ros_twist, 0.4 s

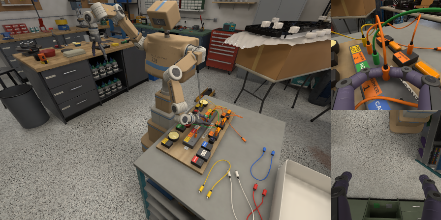R 430 -294 1221, 2 0 -100, 0 100 0, 126, tips 0 -74 146, 0 74 147. L 218 501 893, -83 43 -36, 46 89 0, 7, tips 0 12 129, 0 -11 130. Base. Camera 1007 725 1551, -64 -48 -60, -60 80 0

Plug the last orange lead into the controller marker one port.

right_twist: {linear: {x: 0.001, y: 0.004, z: 0.000}, angular: {x: 0.00, y: 0.00, z: 0.00}}
right_gripper: {position: 0.126}
right_thumb: {thumb_x: 0.000, thumb_y: 0.000, thumb_z: 0.000}
right_index: {index_x: 0.000, index_y: 0.000, index_z: 0.000}
left_twist: {linear: {x: 0.003, y: 0.004, z: 0.019}, angular: {x: 0.00, y: 0.01, z: 0.01}}
left_gripper: {position: 0.000}
left_thumb: {thumb_x: 0.000, thumb_y: 0.000, thumb_z: 0.000}
left_index: {index_x: 0.000, index_y: 0.000, index_z: 0.000}
cmd_vel: {linear: {x: 0.000, y: 0.000}, angular: {z: 0.000}}
